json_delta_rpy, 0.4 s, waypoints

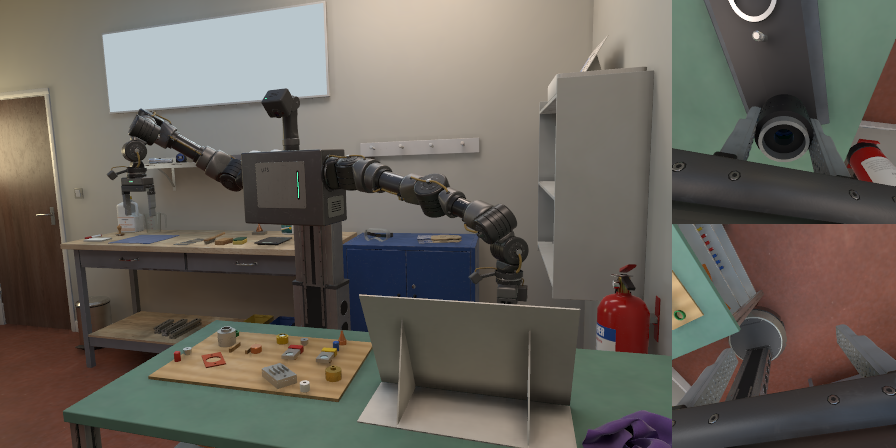R 454 -365 390, 0 0 -100, 0 -100 0, 110. L 314 826 96, 0 0 -100, -100 -8 0, 51. Base. Camera 1616 1049 557, -87 -48 -14, -48 88 -4

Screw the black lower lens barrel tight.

{"right": {"position": {"x": 0.0, "y": 0.3, "z": 0.1}}, "left": {"position": {"x": -0.2, "y": 0.2, "z": 0.7}, "rotation": {"roll": 0.0, "pitch": 0.0, "yaw": -57.8}, "grip": 0.37}}
